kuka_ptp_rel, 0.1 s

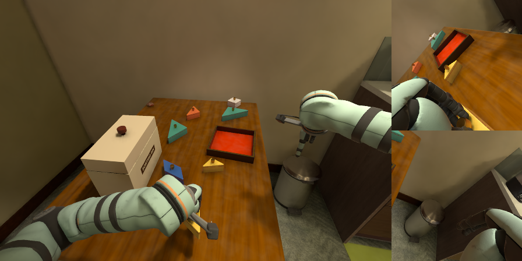R joints 96 52 -77 75 88 -96 111, 685 -236 181, 0 0 -100, 83 -56 0, 81, tips 13 -10 103, 18 89 104, 3 90 105. L joints 58 38 -45 132 85 -139 124, 442 82 126, 0 0 -100, -100 8 0, 9, tips 12 -25 105, 18 -47 106, 3 -46 105. Torso joints 183. Base. Head 11 23. Camera 195 18 558, 81 17 -57, 18 -98 -4

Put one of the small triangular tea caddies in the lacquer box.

R: PTP_REL {A1 -0.04, A2 0.04, A3 0.02, A4 -0.02, A5 -0.02, A6 0.08, A7 -0.07}
L: PTP_REL {A1 0.08, A2 -0.07, A3 -0.07, A4 -0.06, A5 0.04, A6 -0.07, A7 0.08}
L: GRIP(0.0)
SET_base({forward -1.5, left -26.8, turn_left 1.62})
